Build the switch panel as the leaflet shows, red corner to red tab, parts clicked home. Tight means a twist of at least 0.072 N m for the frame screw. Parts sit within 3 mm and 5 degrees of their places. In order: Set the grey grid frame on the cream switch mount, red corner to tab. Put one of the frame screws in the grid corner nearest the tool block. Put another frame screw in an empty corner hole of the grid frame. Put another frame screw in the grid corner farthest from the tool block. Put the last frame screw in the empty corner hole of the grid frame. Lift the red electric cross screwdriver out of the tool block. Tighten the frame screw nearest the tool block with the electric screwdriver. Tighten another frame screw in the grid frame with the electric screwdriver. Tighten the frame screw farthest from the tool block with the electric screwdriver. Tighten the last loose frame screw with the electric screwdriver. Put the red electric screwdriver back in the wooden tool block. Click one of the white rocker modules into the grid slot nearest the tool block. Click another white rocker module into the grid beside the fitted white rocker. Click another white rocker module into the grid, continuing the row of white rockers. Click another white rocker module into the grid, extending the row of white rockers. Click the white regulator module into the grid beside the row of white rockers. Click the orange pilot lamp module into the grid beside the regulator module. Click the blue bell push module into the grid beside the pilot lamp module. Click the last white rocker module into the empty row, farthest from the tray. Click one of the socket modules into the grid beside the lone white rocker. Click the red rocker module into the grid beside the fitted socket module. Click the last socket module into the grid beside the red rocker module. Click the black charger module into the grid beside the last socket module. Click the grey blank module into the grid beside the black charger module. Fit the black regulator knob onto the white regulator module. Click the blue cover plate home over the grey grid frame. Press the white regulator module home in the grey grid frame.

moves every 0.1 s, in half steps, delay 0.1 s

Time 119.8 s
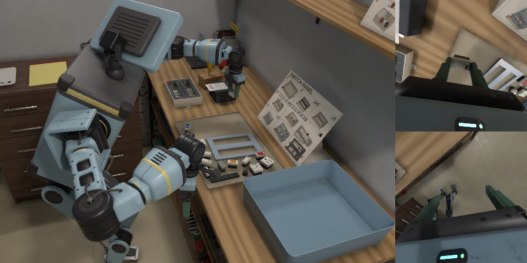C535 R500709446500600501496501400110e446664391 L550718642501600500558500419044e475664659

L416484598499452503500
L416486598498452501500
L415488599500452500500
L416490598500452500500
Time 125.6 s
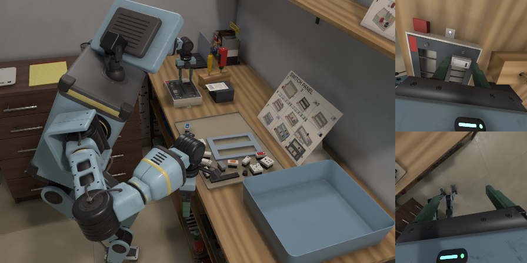C535 R500709446500600501496501400110e446664391 L490737714501600500595499530051e422672679

L511430449500530500500
L515438419501550502500
L519456403501564502500
L522472393498568501500
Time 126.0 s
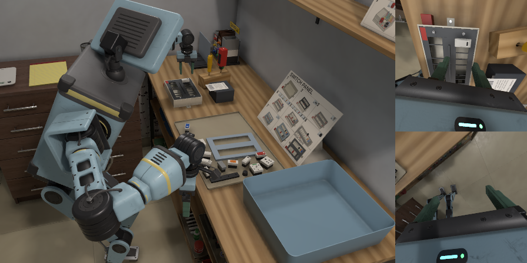C535 R500709446500600501496501400110e446664391 L492723703501600501600499508054e418671679

L523484388498570501500e507506503
L522492386499572503500
L522496386499572503500
L524500385498570501500
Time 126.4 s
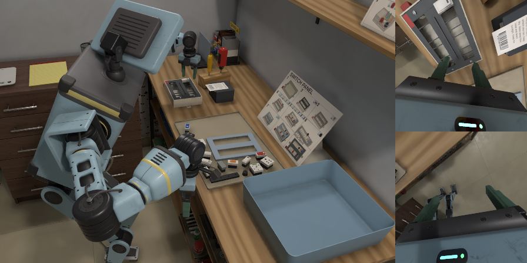C535 R500709446499600501496501400110e446664391 L496718679501600501590500456054e419671679

L524502385498570501500
L524502385498570501500
L522502386498570501500
L523502388498570501500
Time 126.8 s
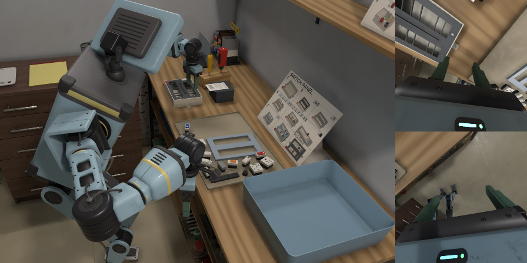C535 R500709446500600501496501400110e446664391 L501718654500600501554500416054e428670678

L523502388500570500500e574494491
L522502386500570500500e581490484
L522502386498570501500e586488478
L522502386498568501500e589494471
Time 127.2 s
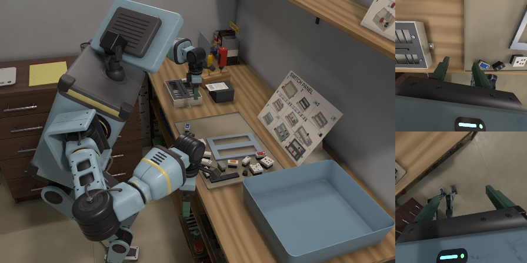C535 R500709446500600501496501400110e446664391 L505718629501600501503501400054e445669676

L521500389500568500500e592496462
L520502387500570500500e594496453
L522504386500570500500e596494442
L522504386500570500500e593498434
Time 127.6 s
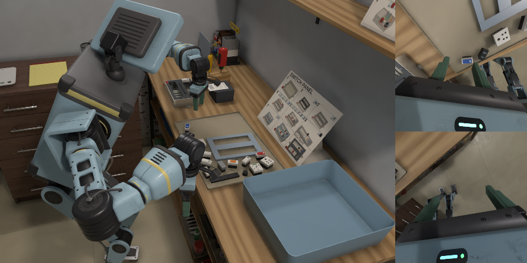C535 R500708446500600501496501400110e446664391 L509719604500600501451501413054e465668666

L522504386498570501500e589500425
L520510387498570501500e581502421
L521516389499568498500e574506416
L521524392499568498500e565510415
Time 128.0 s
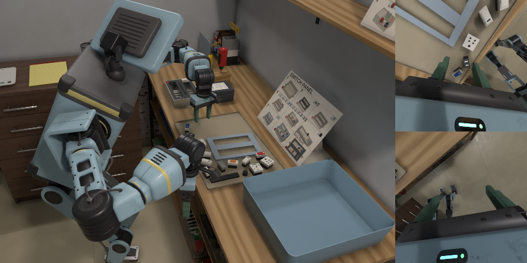C535 R500709446500600501496501400110e446664391 L514720579500600500413500451054e485668650

L520540397500566500500
L518554408500560500500
L512566436499540498500
L506572467499520498500
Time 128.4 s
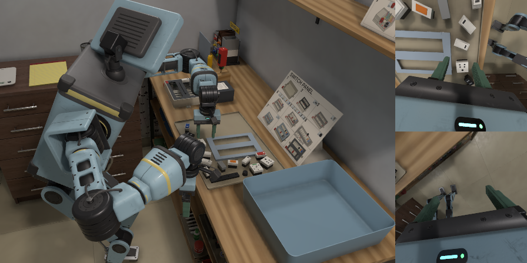C535 R500709446499600501496501400110e446664391 L518729556500600501400500499054e498672630

L502558489
L501536497
L501518502500500500500
hold
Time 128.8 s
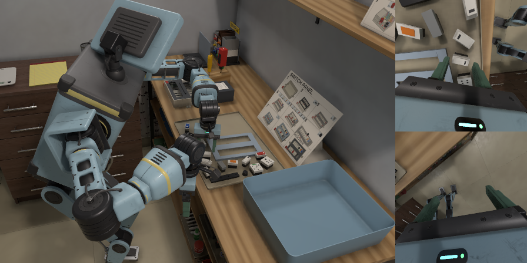C535 R500709446500600501496501400110e446664391 L519741551500600500400500508054e499679625

hold
hold
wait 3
L501504504
L502510506
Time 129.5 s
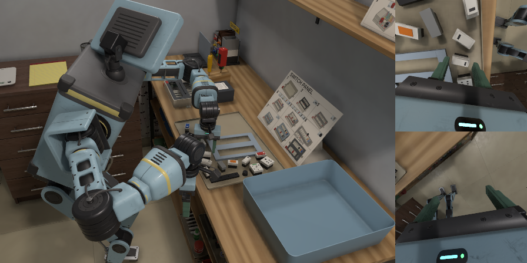C535 R500709446500600501496501400110e446664391 L519742552500600500400500508054e499679625

L501520504e499500503
L501526502499500498500e500506500
L500520500
L500512500
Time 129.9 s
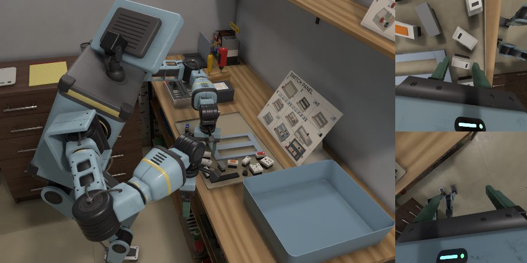C535 R500709446499600501496501400110e446664391 L519746553501600500400501508054e499680626

L500506500
hold
hold
L500500500500500500460
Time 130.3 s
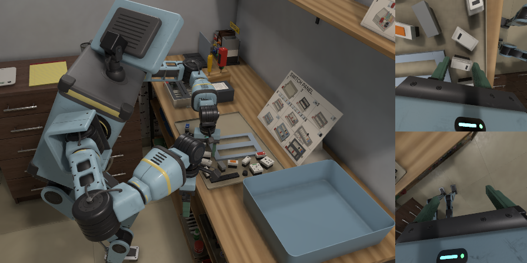C535 R500709446500600501496501400110e446664391 L519747553501600500400501508054e499681626

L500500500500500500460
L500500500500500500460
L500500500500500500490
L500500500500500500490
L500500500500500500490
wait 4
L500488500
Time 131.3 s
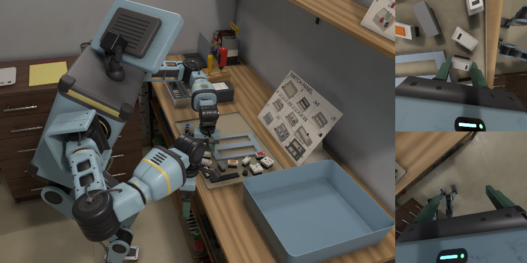C535 R500709446500600501496501400110e446664391 L519747553501600500400501508044e499681626

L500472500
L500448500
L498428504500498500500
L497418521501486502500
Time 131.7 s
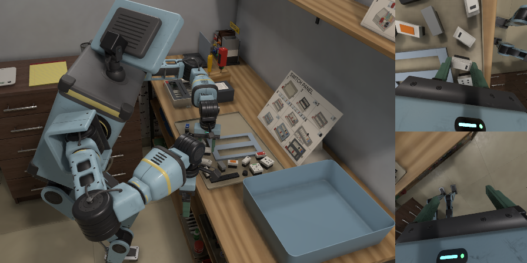C535 R500709446500600501496501400110e446664391 L519739553501600500400501508045e499678627

L493418543501472502500e482454541
L488430568500456500500e468458560
L483446586500440500500e455472576
L480464598499432503500e444484584
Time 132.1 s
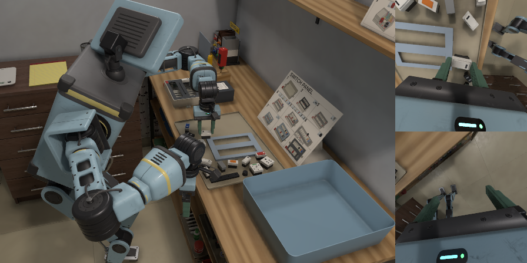C535 R500709446500600501496501400110e446664391 L517722564501600500402501481044e495669635

L480474603498432501500e435490583
L481480604500432500500e427490581
L481484604501432502500
L481488604501432502500
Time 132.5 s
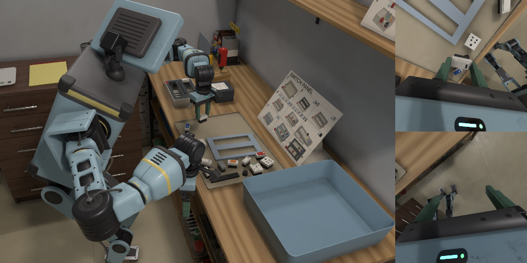C535 R500708446500600501496501400110e446664391 L513716587501600500425500434044e481666654

L480492606500432500500
L480492606500434500500
L480494606500432500500
L480494606500432500500
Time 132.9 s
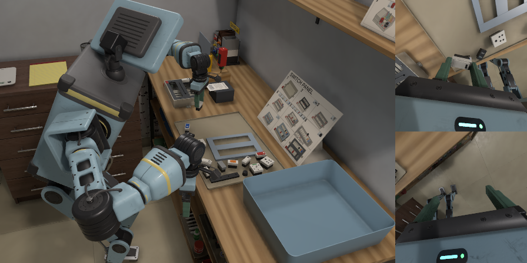C535 R500709446500600501496501400110e446664391 L509715610501600499468500405044e463667668

L480494606501434502500
L480494606501432502500
L480492606500432500500
L480492606500432500500
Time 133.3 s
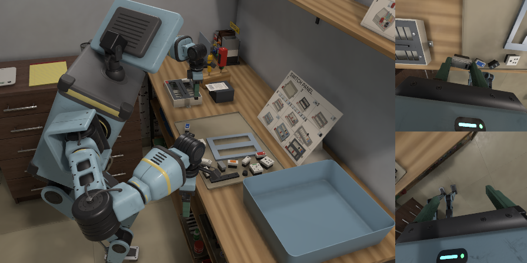C535 R500709446500600501496501400110e446664391 L505713633500600500520500402044e444669676

L480492606500434500500
L480492606502434499500
L480494606500432500500
L480494606500432500500e462508504
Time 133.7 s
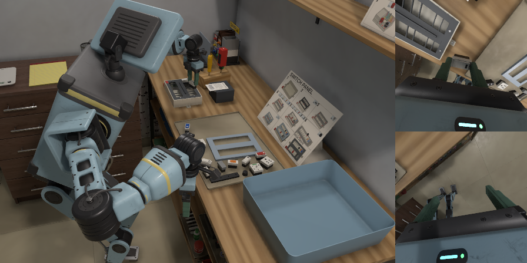C535 R500709446500600501496501400110e446664391 L500712657501600500566499425044e429669678

L479496604502432499500e470510501
L479498604502432499500e472506502
L480502606500432500500e481500501
L481510604500434500500e489502502
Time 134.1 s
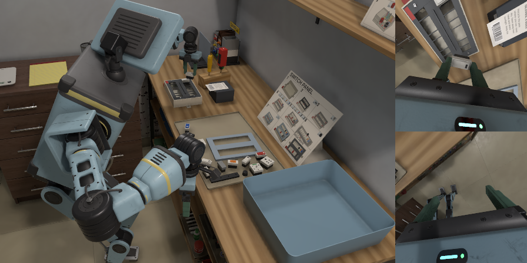C535 R500708446500600501496501400110e446664391 L496711680501600499595499468044e421671679

L480520603501434502500e494504499
L480532596503438501500
L483548586502444499500
L492562559502462499500
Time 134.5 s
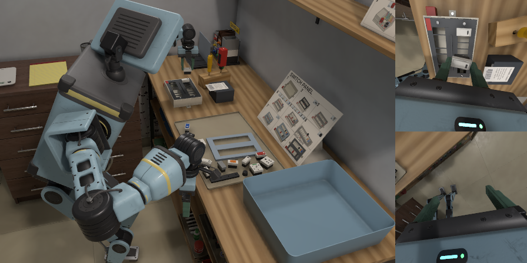C535 R500709446500600501496501400110e446664391 L492717702500600499599500517044e420671679

L496568529502482499500
L500554510
L499534503500500500500
L502516499
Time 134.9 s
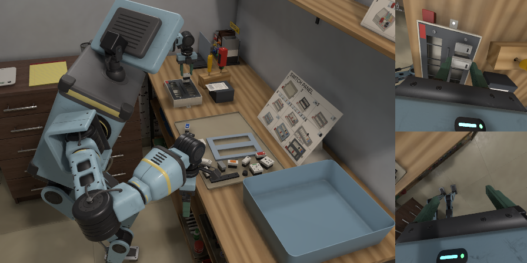C535 R500709446500600501496501400110e446664391 L491729708501600500595500530044e420671679

hold
hold
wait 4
L500504500
L500510500
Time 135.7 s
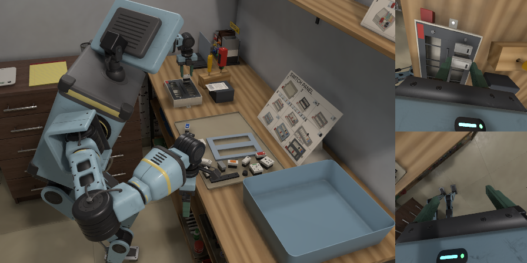C535 R500709446500600501496501400110e446664391 L491730708500600500595500530044e420671679

L500518500
L500522500
L500524500
L501522502
